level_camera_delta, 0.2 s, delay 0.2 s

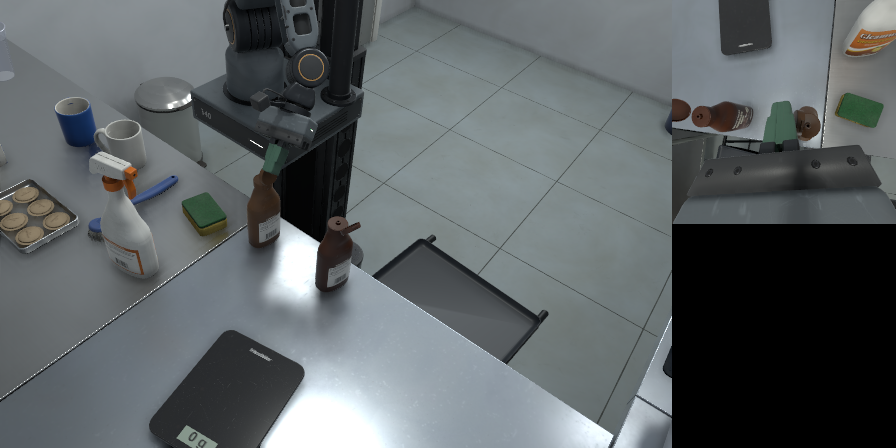R -68 652 803, -29 72 -64, -90 1 43, 0. Camera 867, 5 70 71, 100 -8 0

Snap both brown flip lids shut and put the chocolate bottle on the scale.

R483509517500500500501
